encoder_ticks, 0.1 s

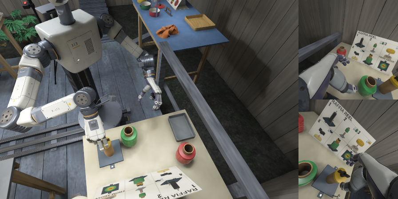R joints 71 48 -59 107 45 -102 74, 592 -271 202, 0 0 -100, 87 -50 0, 62, tips 15 9 124, 24 85 126, 6 87 125, -10 40 66, -21 39 59. L joints 49 19 -35 103 40 -73 70, 625 -1 228, 8 -71 -70, -99 -11 0, 76, tips 15 -1 125, 24 -92 126, 6 -92 125, -10 -40 66, -22 -39 60. Torso joints 665. Camera 925 -374 906, -37 48 -80, 76 65 4
2854,2595,1374,3265,2554,892,2885,62,15,9,124,24,85,126,6,87,125,-10,40,66,-21,39,59,2609,2266,1647,3216,2502,1217,2849,76,15,-1,125,24,-92,126,6,-92,125,-10,-40,66,-22,-39,60,665

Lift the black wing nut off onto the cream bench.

2848,2596,1372,3266,2550,898,2887,41,15,22,124,24,73,126,6,75,125,-10,40,66,-21,39,59,2609,2266,1647,3216,2502,1217,2849,76,15,-1,124,23,-93,125,6,-92,125,-10,-40,65,-22,-39,60,665
